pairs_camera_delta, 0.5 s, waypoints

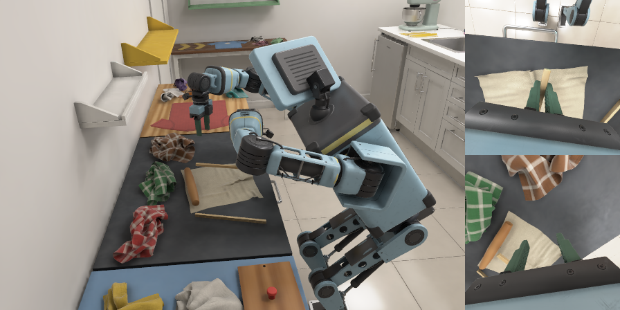R -123 -106 1590, 4 88 48, 44 -45 78, 55. L 67 50 1475, 8 88 46, -7 47 -88, 11. Base. Camera 1600, -4 -88 -46

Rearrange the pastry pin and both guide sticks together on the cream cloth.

R: position x=-23 y=+14 z=-14 rotation rx=+0.6 ry=+14.3 rz=+7.8 | L: position x=-27 y=+19 z=-49 rotation rx=+0.5 ry=+30.5 rz=+13.9 grip=-4 | base forward=+0 left=+0 turn_left=+0.0
